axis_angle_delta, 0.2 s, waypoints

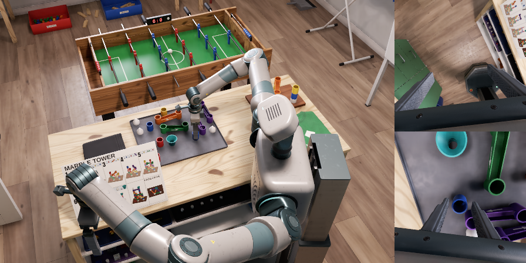R 372 -587 51, 0 0 -100, 6 -100 0, 54. L 628 271 501, 0 0 -100, 0 -100 0, 128. Base. Camera 295 916 1610, 3 -70 -72, -100 -3 -2

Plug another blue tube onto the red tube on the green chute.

right position: 0.0 0.0 -2.0; rotation: 0.08 -0.96 0.28 0.1
left position: 0.0 0.0 0.0; rotation: -0.86 -0.51 -0.01 0.1
base: 0.0 0.0 0.0
